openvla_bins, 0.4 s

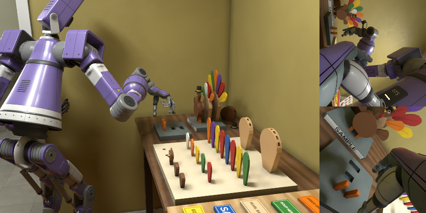R 23 30 1647, 14 99 -9, 98 -13 13, 70, tips 15 -1 126, 19 96 127, 4 72 120, -10 40 66. L -529 -23 1658, 19 -49 -85, -97 5 -25, 96, tips 15 12 123, 21 -106 124, 4 -106 125, -13 -107 122. Base. Camera 583, -3 -96 -27

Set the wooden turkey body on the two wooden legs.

128 128 128 128 128 128 255 128 126 127 130 130 127 129 136 128 128 128 128 128 128 128 128 128 128 255 128 128 128 128 128 128 128 128 128 128 128 128 128 128 128
